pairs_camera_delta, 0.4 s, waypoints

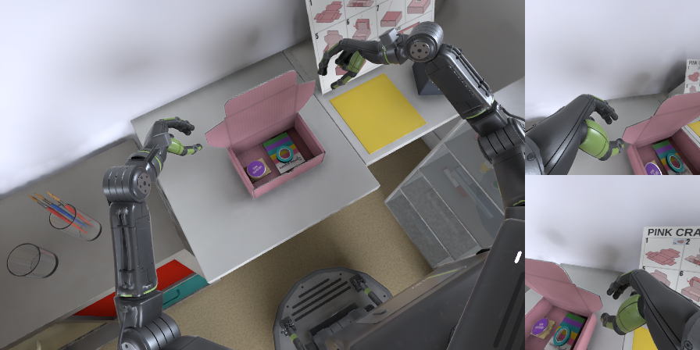R 166 -242 878, -56 60 57, -49 -80 35, 34, tips 15 22 124, 24 71 126, 7 71 125, -10 40 66, -21 39 60. L -162 -85 814, 62 -4 78, 49 80 -34, 35, tips 15 -21 124, 23 -71 125, 6 -71 125, -10 -40 66, -21 -39 59. Base. Camera 903, -2 -38 -92

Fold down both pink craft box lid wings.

R: position x=-8 y=-10 z=-2 rotation rx=-1.1 ry=-2.4 rz=+1.2 grip=+2 thumb thumb_x=+0 thumb_y=-1 thumb_z=+0 index index_x=+0 index_y=+1 index_z=+0 middle middle_x=+0 middle_y=+0 middle_z=+0 ring ring_x=+0 ring_y=+0 ring_z=+0 little little_x=+0 little_y=+0 little_z=+0 | L: position x=+0 y=+0 z=-1 rotation rx=+0.0 ry=+0.1 rz=+0.0 grip=+1 thumb thumb_x=+0 thumb_y=-1 thumb_z=+0 index index_x=+0 index_y=+0 index_z=+0 middle middle_x=+0 middle_y=+0 middle_z=+0 ring ring_x=+0 ring_y=+0 ring_z=+1 little little_x=+0 little_y=+0 little_z=+1 | base forward=+0 left=+0 turn_left=+0.0
